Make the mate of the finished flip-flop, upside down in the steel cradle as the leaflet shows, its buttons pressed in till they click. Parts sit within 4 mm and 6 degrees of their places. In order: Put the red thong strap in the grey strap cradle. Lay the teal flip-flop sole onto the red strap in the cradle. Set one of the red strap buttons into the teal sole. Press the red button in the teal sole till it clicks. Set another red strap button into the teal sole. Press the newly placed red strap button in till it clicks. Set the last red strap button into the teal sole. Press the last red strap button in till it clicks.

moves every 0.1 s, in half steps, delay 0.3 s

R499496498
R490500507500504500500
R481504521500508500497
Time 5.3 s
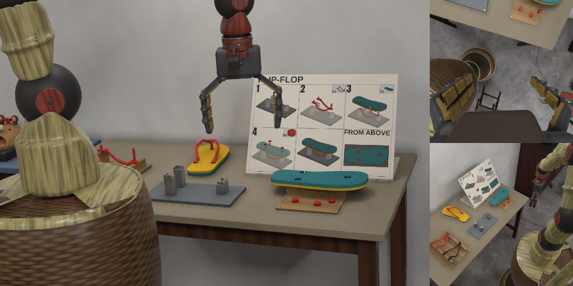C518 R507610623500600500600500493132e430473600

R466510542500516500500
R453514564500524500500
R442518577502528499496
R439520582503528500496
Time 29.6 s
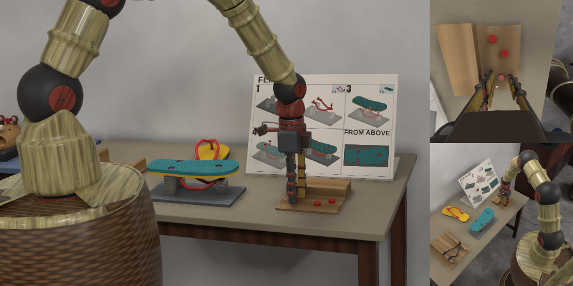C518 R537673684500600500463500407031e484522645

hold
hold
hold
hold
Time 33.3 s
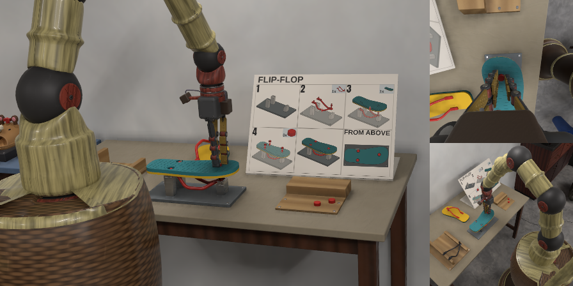C518 R489654707500600500462500407016e452502653

hold
hold
R497492500502500499503
R497488500502500499479
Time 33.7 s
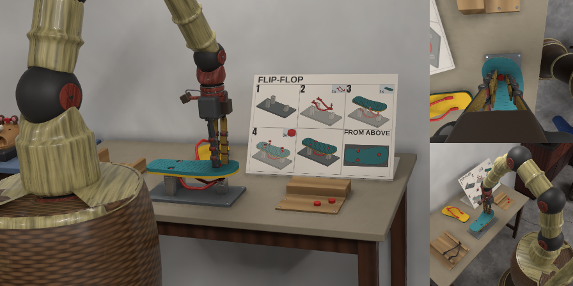C518 R489654707500600500462500407020e452502653

hold
R499494498
hold
hold
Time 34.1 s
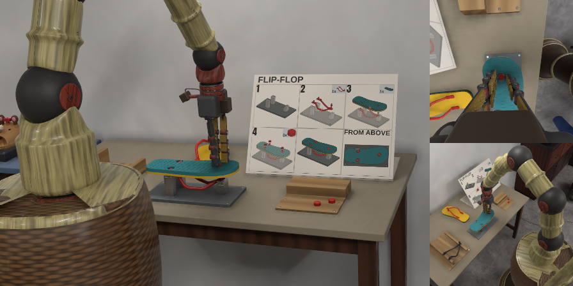C518 R489652707500600501462501407025e451501652

hold
hold
hold
hold
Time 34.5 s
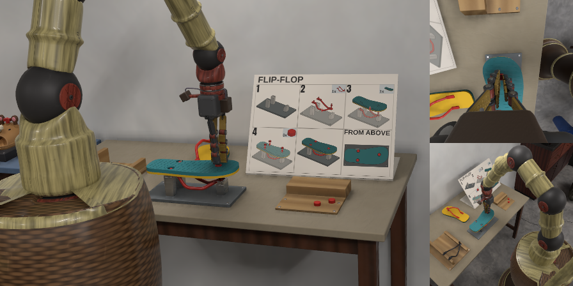C518 R489652708500600500462500407000e452502652

R497502500
R497506500
R498508497
R499508498
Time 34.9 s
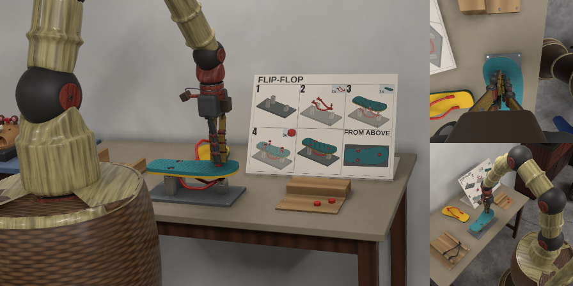C518 R489653708500600501462501407000e452502653

R498510497
R498514497
R498514497
hold
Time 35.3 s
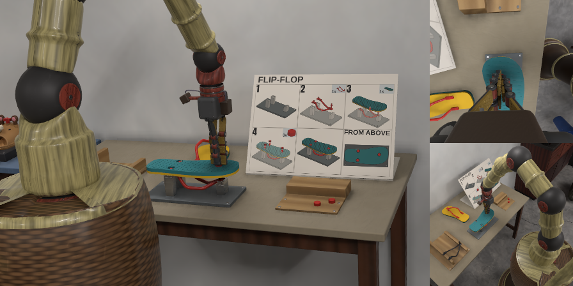C518 R489654708500600501462501407000e452503653

hold
R496496495
R502480493498500501510
R534472482500500500509
